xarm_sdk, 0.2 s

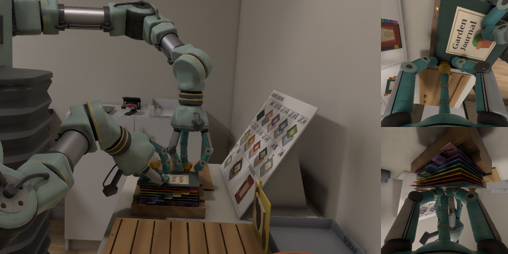R 468 -4 889, 62 53 -58, -35 84 40, 6, tips 0 -11 146, 9 6 146, -10 5 146. L 533 76 892, 1 -2 -100, -80 -60 0, 34, tips 0 25 146, 22 -12 146, -22 -12 147. Base. Camera 414 -905 1168, 12 98 -18, 99 -11 6
right.set_servo_cartesian([468.0, -4.0, 889.2, 145.0, 45.3, 176.1])
right.set_gripper_position(36)
right.move_thumb(0.0, -10.8, 145.8)
right.move_index(9.4, 5.9, 146.5)
right.move_middle(-9.9, 5.3, 146.5)
left.set_servo_cartesian([533.1, 76.0, 892.3, 179.8, -1.0, -53.2])
left.set_gripper_position(205)
left.move_thumb(0.0, 25.2, 146.2)
left.move_index(21.8, -12.4, 146.3)
left.move_middle(-21.9, -12.3, 146.6)
base.move(0.0, 0.0, 0.0)

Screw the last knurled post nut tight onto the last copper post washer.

right.set_servo_cartesian([468.0, -4.2, 887.0, 145.2, 45.1, 176.2])
right.set_gripper_position(55)
right.move_thumb(0.0, -15.6, 147.5)
right.move_index(9.5, 6.0, 146.5)
right.move_middle(-10.0, 5.3, 146.5)
left.set_servo_cartesian([533.4, 76.3, 892.1, 179.8, -0.9, -19.7])
left.set_gripper_position(203)
left.move_thumb(0.0, 25.3, 146.2)
left.move_index(21.3, -12.3, 146.2)
left.move_middle(-21.9, -12.2, 146.7)
base.move(-0.2, -0.1, 0.0)
